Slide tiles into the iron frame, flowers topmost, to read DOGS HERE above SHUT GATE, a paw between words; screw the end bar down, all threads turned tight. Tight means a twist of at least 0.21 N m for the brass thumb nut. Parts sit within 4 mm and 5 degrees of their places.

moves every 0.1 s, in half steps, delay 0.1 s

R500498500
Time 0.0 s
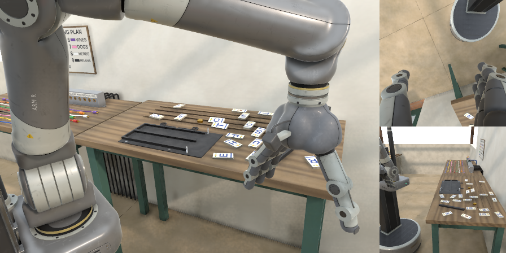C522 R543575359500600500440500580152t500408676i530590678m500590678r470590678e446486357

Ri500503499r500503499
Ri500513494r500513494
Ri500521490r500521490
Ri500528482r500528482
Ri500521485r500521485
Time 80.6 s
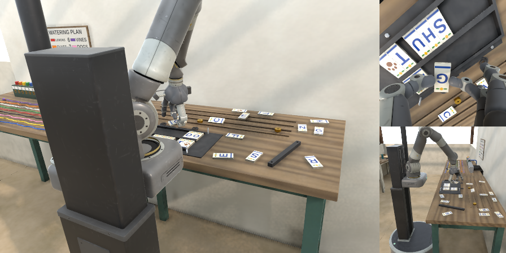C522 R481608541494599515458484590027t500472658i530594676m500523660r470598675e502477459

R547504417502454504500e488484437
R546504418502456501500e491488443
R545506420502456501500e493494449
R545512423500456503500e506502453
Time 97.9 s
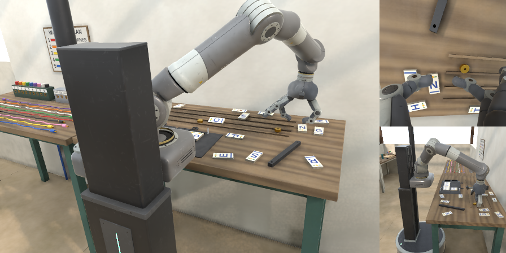C522 R607611529491599504410490543041t500467658i530624657m500531661r470625657e547506459

R595518499500498494500e533566539
R572526501500498494500e525560532
R541526501
R517520501
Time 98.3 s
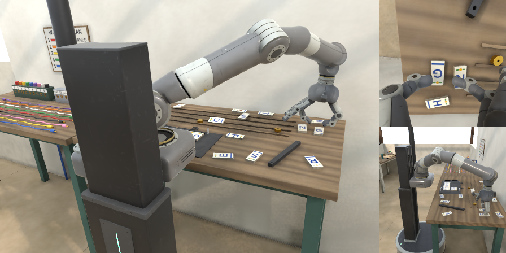C522 R626616528492600503410492542041t500467658i530624657m500531661r470625657e554521468

R503510500
R500500503
hold
R499498502
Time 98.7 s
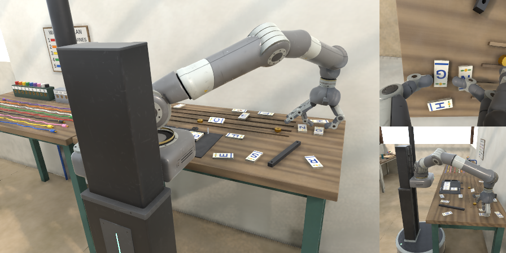C522 R627618528493600503410492542041t500467658i530624657m500531661r470625657e555524469

hold
hold
hold
R500508500
R501518498
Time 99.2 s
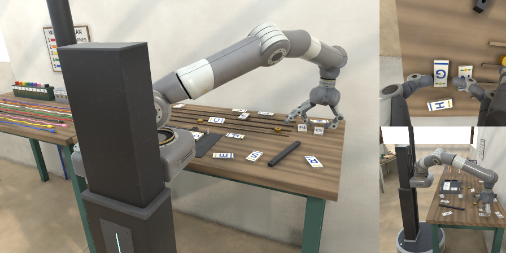C522 R627618529493600503410493542041t500467658i530624657m500531661r470625657e555523469

R501524498
R501522498
R498512499
hold
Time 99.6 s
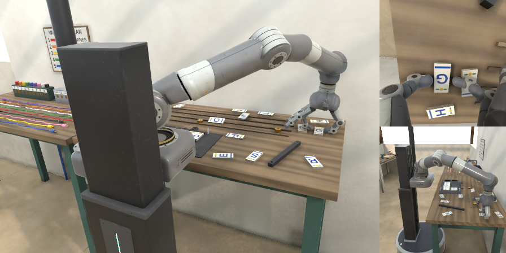C522 R627623528493600503410493542040t500467658i530624657m500531661r470625657e556526469

hold
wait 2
Rt500505500m500494499
hold
Rt500505500
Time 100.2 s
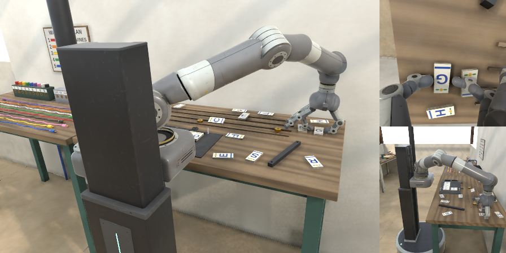C522 R627623528494600503410493542037t500468658i530624657m500529660r470625657e556526469

Rt500504500m500495500
Rm500495500
Rm500495500
Rt500499500i500499501m500498499r500499501
Rt500501499i500496504m500496498r500495504
R500496500i500493506r500493506
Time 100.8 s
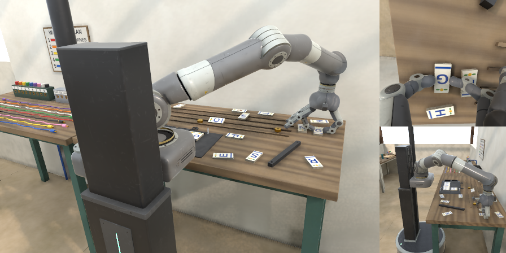C522 R627623528493600503410493542029t500472658i530624657m500524661r470625657e556526469

R500486500t500503499i500492506m500495498r500493506
R497468500i500492506r500492506
R493448499t500504499i500492506m500495499r500492506
R473444498i500492505m500495498r500492506
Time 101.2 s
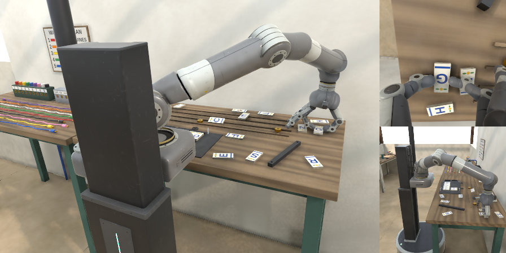C522 R627620528493600503410493542027t500472658i530616663m500522659r470617663e555524469

R443454499i500492505m500494498r500492505
R412468499500502503500t500505498i500492505r500492505e470434458
R389480498500502506500i500492505
R380488495502502504500i500492505r500494504
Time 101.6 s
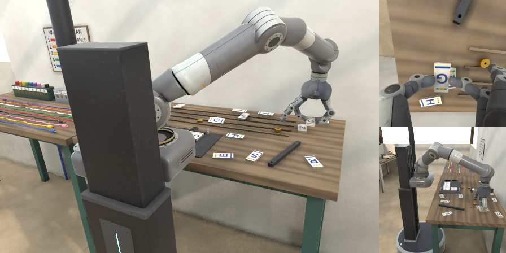C522 R615611528493600504410492543027t500472658i530607670m500522660r470607671e550511463

R379490497503502505500i500491504r500494503
R378490496502502507500
R378490496502502507500i500495502r500498501
R378492498r500497501e455454475
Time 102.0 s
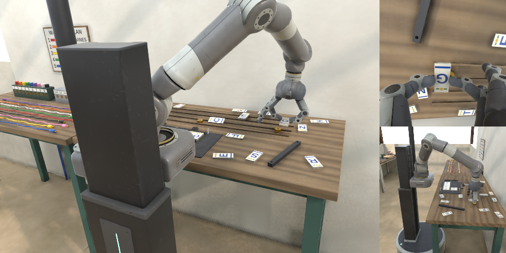C522 R588609527491599505411489544027t500472658i530597675m500523660r470600674e539496455

R378494498502500507500
R379498497502502507500
R379502497502502507500r500497501
R376504497
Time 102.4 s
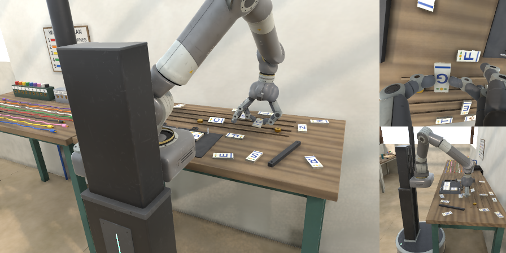C522 R561608527488599507412486545027t500472658i530595676m500523660r470597675e528485450

R379504497503502505500
R379504497503502505500
R379506497502500507500
R386510498
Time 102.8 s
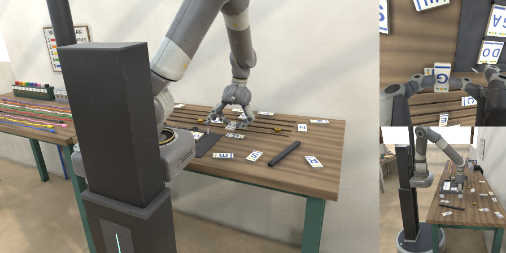C522 R533610526485599508413483546027t500472658i530595676m500523660r470595676e516477450

R401518499502502504500
R425528499502502504500
R459540499502500504500
R484538500
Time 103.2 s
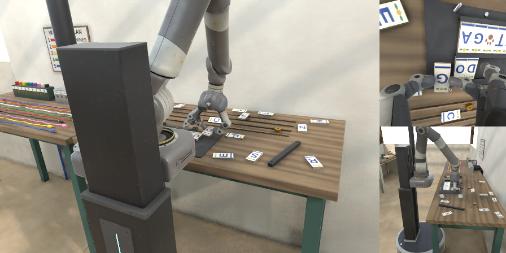C522 R511614526483598509414481547027t500472658i530595676m500523660r470595676e510473454

R496524502
R499510502
hold
hold
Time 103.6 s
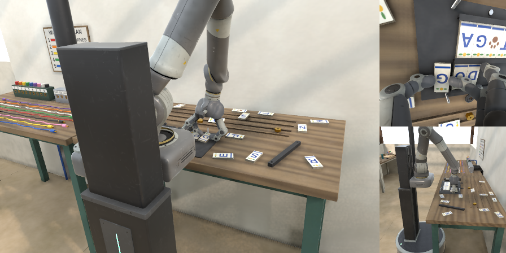C522 R509621526482598510414479547027t500472658i530595676m500523660r470595676e515476457

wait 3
R500498500t500502499m500496498
R499498502t500500499m500499500
R496498502t500498500m500502500
R492498503t500497500m500503500
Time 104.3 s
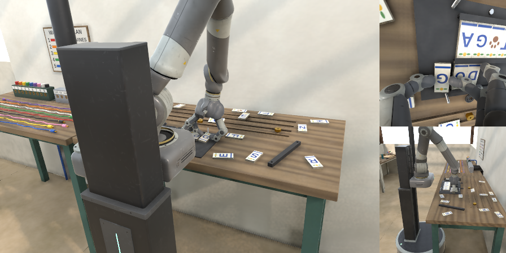C522 R509621526482598510414479547027t500472658i530595676m500523660r470595676e515476457

R485498508t500495500m500505500
R477498512t500494500i500508496m500507500r500509496
R466498518t500496500i500519490r500519490
R458498522t500497501i500520489r500520488
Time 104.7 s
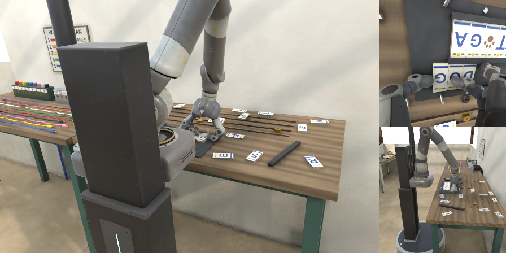C522 R505621528482598510414480547037t500467657i530598674m500528661r470599675e514476459

R463498519i500519488r500516489
R477498512i500513490r500511491
R489498507r500510492
Ri500505495
